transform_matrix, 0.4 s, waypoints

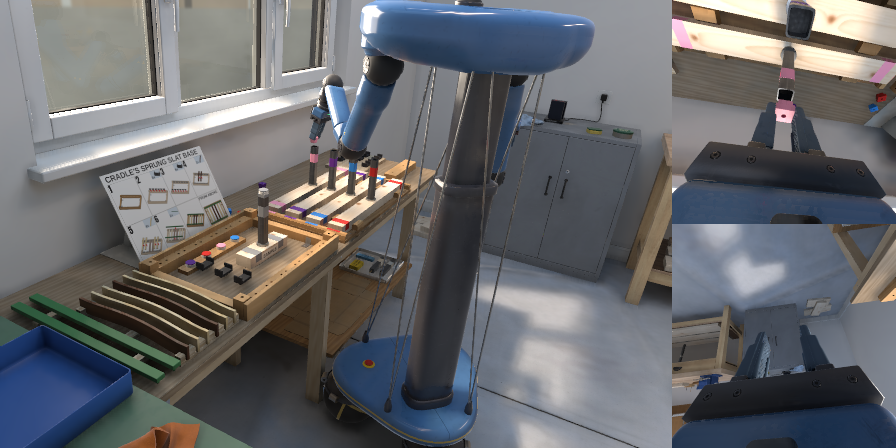R 387 -474 281, 44 -38 -81, 65 76 0, 44. L 609 262 249, 22 21 -95, -70 72 0, 25. Base. Camera -1358 804 790, 86 -29 -41, -29 -96 7
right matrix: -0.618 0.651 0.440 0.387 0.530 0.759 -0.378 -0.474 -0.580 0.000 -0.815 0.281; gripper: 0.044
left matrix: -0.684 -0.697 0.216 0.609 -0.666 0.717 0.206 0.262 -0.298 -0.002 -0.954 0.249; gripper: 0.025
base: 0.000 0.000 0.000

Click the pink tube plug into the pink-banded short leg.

right matrix: -0.618 0.651 0.441 0.387 0.530 0.759 -0.378 -0.474 -0.581 0.000 -0.814 0.281
left matrix: -0.675 -0.708 0.209 0.609 -0.676 0.706 0.211 0.256 -0.296 0.001 -0.955 0.245; gripper: 0.000
